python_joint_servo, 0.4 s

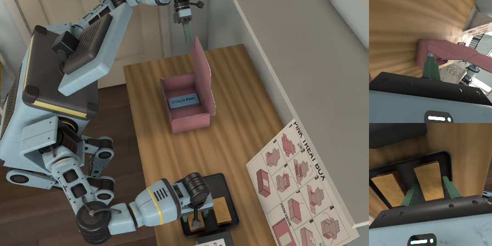R joints 144 70 -111 91 -84 88 -76, 517 -483 24, -2 -1 -100, -99 -10 2, 60. L joints 130 50 -73 80 -58 84 -140, 599 234 193, 8 -66 -74, 7 -74 67, 0. Torso joints 276. Base. Camera 447 -999 1271, 6 59 -80, 99 -13 -3
right.servo_j([2.508, 1.221, -1.935, 1.586, -1.470, 1.534, -1.331])
right.gripper.move(0.060)
left.servo_j([2.265, 0.876, -1.277, 1.393, -1.011, 1.461, -2.445])
left.gripper.move(0.000)
torso.move(0.276)
base.move(0.000, 0.000, 0.000)

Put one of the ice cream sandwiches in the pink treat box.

right.servo_j([2.501, 1.221, -1.935, 1.585, -1.472, 1.528, -1.331])
right.gripper.move(0.043)
